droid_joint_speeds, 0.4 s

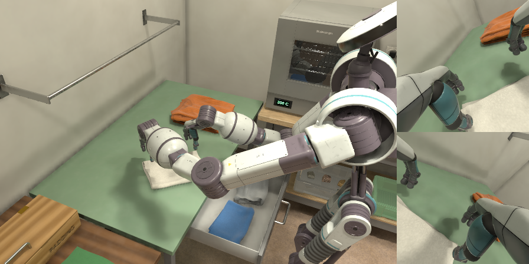R joints 36 5 -25 95 -19 -97 57, 727 -110 882, 1 0 -100, 77 -64 1, 71, tips 22 12 153, 30 104 155, 6 104 155. L joints 71 23 -65 61 67 -49 -11, 879 66 878, 1 -1 -100, -75 66 -1, 71, tips 21 -12 153, 29 -104 155, 6 -104 155. Torso joints 550. Base. Camera 107 1175 1938, 34 -75 -57, -91 -42 1

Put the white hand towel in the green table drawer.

[0.09, 0.28, -0.21, 0.06, 0.44, 0.17, -0.12, 0.40, 0.000, 0.000, 0.000, 0.000, 0.000, 0.000, 0.000, 0.000, 0.000, -0.09, 0.22, -0.03, 0.45, -0.42, -0.04, 0.74, 0.40, 0.000, 0.000, 0.000, 0.000, 0.000, 0.000, 0.000, 0.000, 0.000, 0.002, 0.000, 0.000, 0.000]
